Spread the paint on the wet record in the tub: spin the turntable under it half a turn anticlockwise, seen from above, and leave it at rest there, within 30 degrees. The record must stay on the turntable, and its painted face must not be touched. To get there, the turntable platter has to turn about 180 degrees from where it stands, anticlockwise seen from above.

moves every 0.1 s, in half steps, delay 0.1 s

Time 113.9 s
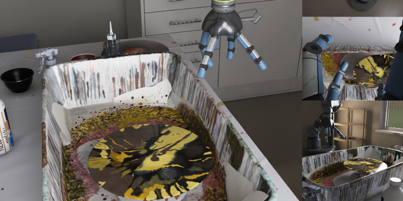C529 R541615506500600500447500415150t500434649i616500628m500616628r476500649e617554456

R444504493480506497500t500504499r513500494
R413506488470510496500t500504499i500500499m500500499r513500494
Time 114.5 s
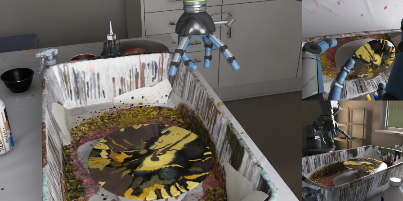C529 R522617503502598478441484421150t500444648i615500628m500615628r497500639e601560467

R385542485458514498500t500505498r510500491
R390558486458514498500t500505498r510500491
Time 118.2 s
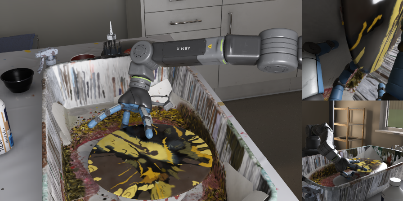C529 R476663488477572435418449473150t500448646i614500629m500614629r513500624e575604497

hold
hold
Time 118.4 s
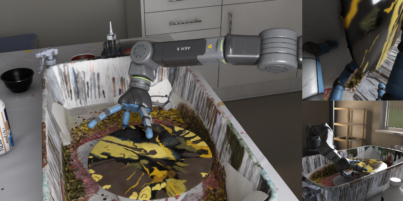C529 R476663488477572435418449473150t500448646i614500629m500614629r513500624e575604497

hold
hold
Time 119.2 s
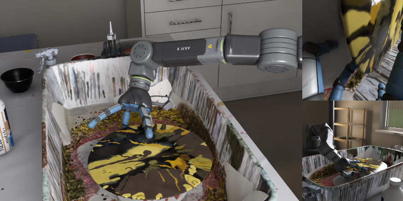C529 R476663488477572435418449473150t500448646i614500629m500614629r513500624e575604497

R527492471502490499500
R527490469
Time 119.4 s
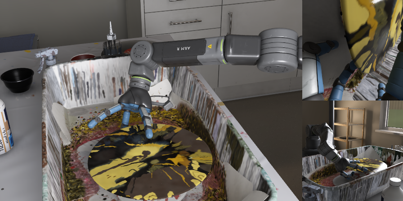C529 R477663488478572434418449472150t500448646i614500629m500614629r513500624e575602495

hold
R507498494499498498500r500499500
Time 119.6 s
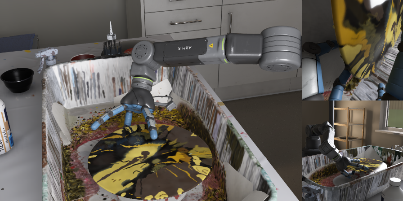C529 R480662485480573434419450469150t500448646i614500629m500614629r512500625e576600492

R502500499r502499499
R500504513499496498500
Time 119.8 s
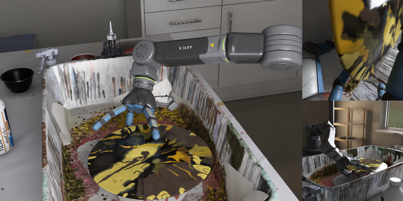C529 R480662485480573434419450469150t500448646i614500629m500614629r511500625e576600492

R504508528500492500500r504501497
R524506541501480498500r505502497
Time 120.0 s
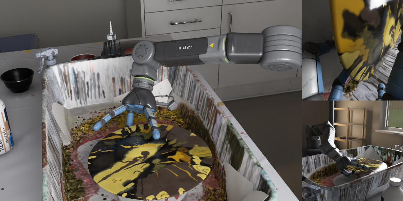C529 R480662485481573434419450468150t500448646i614500629m500614629r512499625e575602494

R551504546503468497500r502501499
R565500552505462496500r499500501
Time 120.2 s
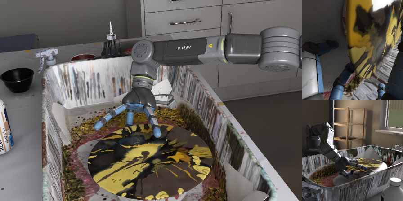C529 R481663488484573433420450465150t500448646i614500629m500614629r515500623e575603496

R563492552503466497500
R544468545503478497500r498500501
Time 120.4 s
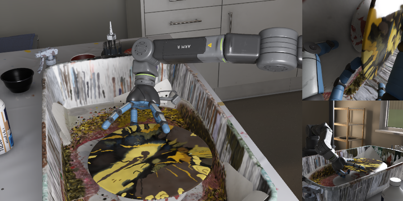C529 R486663492491574433424452456150t500448646i614500629m500614629r515500623e575604499

R525436528
R510398512
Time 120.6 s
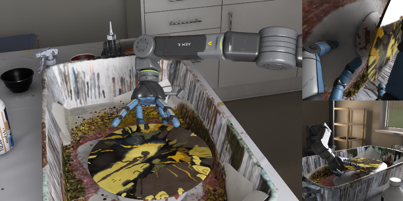C529 R491662496497574433427453450150t500447646i614500629m500614629r514500624e575603501

R504382505
R500406500
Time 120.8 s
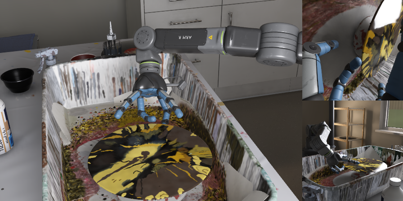C529 R492655498499575434428453449150t500448646i614500629m500614629r513500624e576600501

R500446500
hold
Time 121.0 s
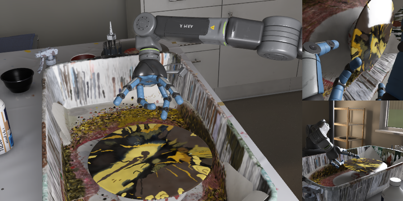C529 R492645498499575434428453449150t500448646i614500629m500614629r513500624e577597502

hold
hold
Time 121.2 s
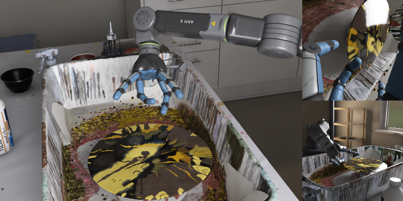C529 R492643498499575434428453449150t500448646i614500629m500614629r513500624e577596503

hold
R502470499t500483500i456500518m500456518r459500521
R504438499t500478500i461500518m500461518r415500523
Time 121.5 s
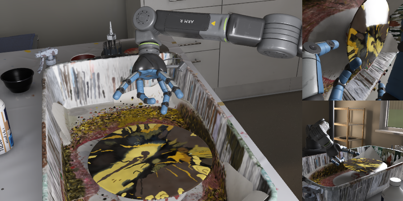C529 R492643498499575434428453449150t500448646i614500629m500614629r513500624e577596503

R508406500t500476500i474500512m500474512r416500517
R513398500t500482500i501500503m500501503r440500503
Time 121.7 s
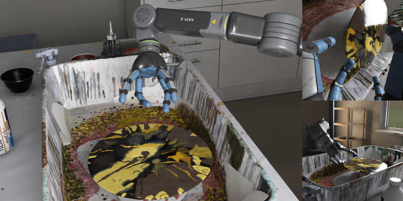C529 R493639498499575434428453449136t500434647i585500644m500585644r479500645e577595503

R519406501r467500496e515454508
R521420500
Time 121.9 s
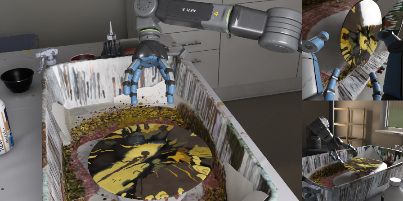C529 R493631498499575434428453449146t500420647i582500646m500582646r430500649e578592504

R516448499t500496499
Rt500498499
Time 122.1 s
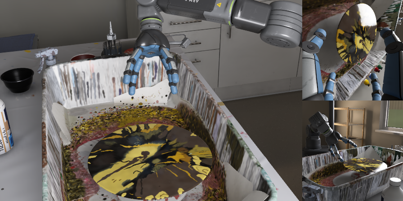C529 R495622498499575434428453449150t500415647i586500646m500586646r415500647e580586503

Rt500499500
hold
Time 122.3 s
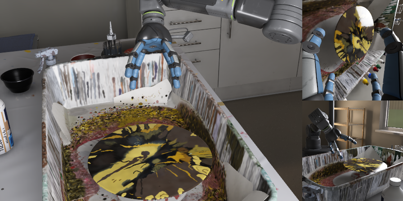C529 R496621498499575434428453449150t500414646i586500647m500586647r414500647e580585503

hold
hold
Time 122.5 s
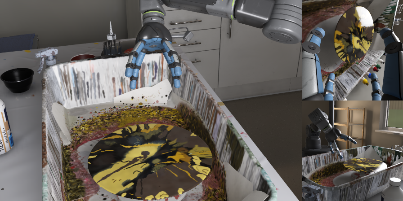C529 R496620498499575434428453449150t500414646i586500647m500586647r414500647e580585503

hold
hold
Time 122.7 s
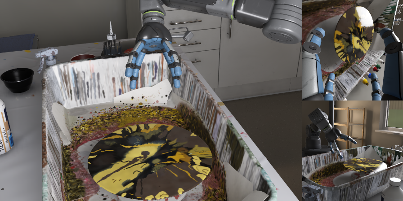C529 R496620498499575434428453449150t500414646i586500647m500586647r414500647e580585503

hold
hold
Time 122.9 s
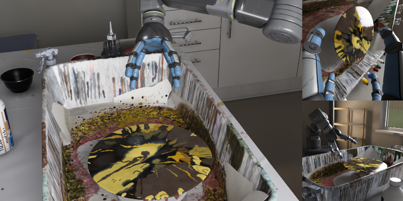C529 R496620498499575434428453449150t500414647i586500647m500586647r414500647e580585503

hold
hold
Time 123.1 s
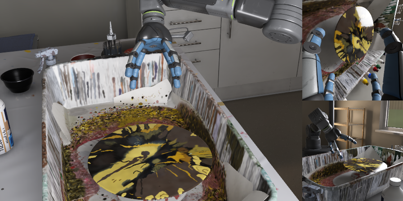C529 R496620498499575434428453449150t500414647i586500647m500586647r414500647e580585503

done
